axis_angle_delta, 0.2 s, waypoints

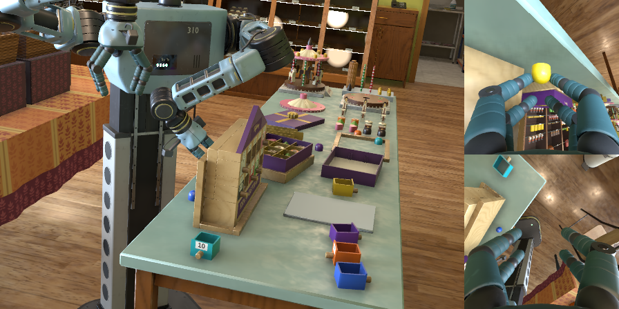R 424 -281 315, -1 0 -100, -10 -100 0, 54, tips 19 -35 131, 19 35 131, -19 35 131, -19 -35 131. L 222 67 58, 1 69 -72, -100 1 0, 21, tips 19 18 131, 19 -19 130, -19 -15 130, -19 13 130. Base. Camera 1533 -707 582, -80 51 -32, 51 85 9

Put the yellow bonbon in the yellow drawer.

right position: 0.0 0.0 0.0; rotation: -0.77 -0.63 -0.05 0.1; gripper: 5.4; thumb: 0.0 0.0 0.0; index: 0.0 0.0 0.0; middle: 0.0 0.0 0.0; ring: 0.0 0.0 0.0
left position: -0.5 -0.4 6.3; rotation: 0.98 0.17 0.04 0.3; gripper: 0.6; thumb: 0.0 -0.3 -0.1; index: 0.0 0.5 -0.2; middle: 0.0 0.0 0.0; ring: 0.0 0.0 0.0
base: 0.0 0.0 0.0
